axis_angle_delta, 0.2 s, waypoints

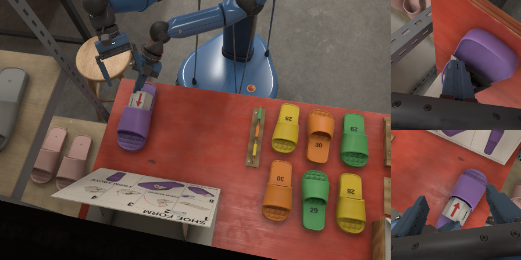R 577 -165 225, 49 43 -76, 73 -68 9, 94. L 533 -190 52, 72 -24 -66, -18 85 -50, 0. Base. Camera 980 295 1097, -33 -20 -92, -36 93 -7

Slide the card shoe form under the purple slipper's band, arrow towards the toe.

right position: 0.1 0.0 0.0
left position: 1.4 0.5 0.0; gripper: 0.0
base: 0.0 0.1 0.0
